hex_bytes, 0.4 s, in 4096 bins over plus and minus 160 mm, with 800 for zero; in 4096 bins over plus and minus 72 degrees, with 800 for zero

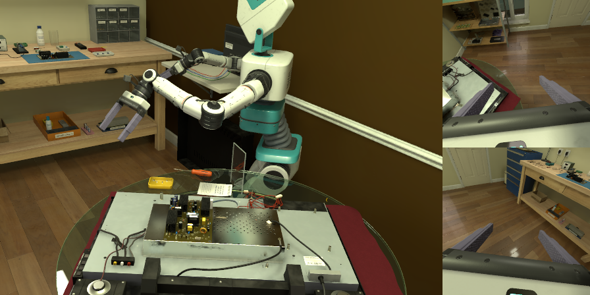R -305 622 2197, -81 57 10, 12 0 99, 128. L -375 628 1449, -52 71 -48, -68 0 73, 128. Base. Camera 888, 3 42 91, 100 -6 0

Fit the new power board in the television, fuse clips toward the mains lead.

8047F08108008008000007FE7F380A8008008000007FE80095D
